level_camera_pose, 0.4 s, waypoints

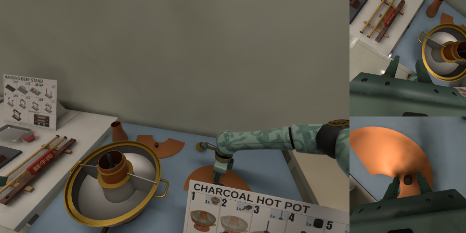R 196 610 389, 1 100 0, 41 0 91, 46. L -429 319 182, -5 88 47, 99 0 10, 44. Base. Head -16 36. Camera 643, 0 59 81, 100 0 0
R549653347501600500541500591046 L393580296495588547599500510044 B500500500 E500500

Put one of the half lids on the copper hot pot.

R549653347501600500541500591000 E500501
